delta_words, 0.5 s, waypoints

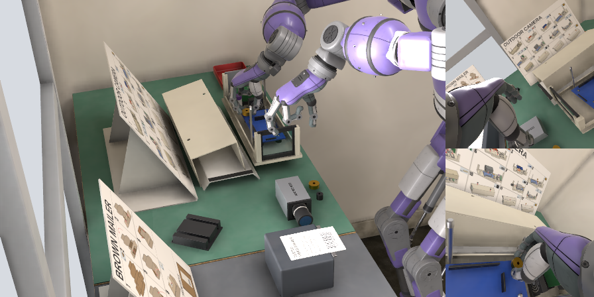R 6 920 1660, -1 100 0, -94 -1 35, 21, tips 15 28 124, 24 64 125, 7 64 126, -10 40 66. L 109 812 1381, 0 100 -1, 97 0 23, 75, tips 15 -2 125, 24 -92 126, 6 -92 125, -10 -40 66. Base. Camera 959, -3 53 85, 100 6 0

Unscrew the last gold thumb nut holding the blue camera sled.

R down 1 ccw 27 tipright 1 close 17t501508498i499497499m499496499r500500498 L right 0 open 1t500500500i500500500m500500500r500500500 B500500500
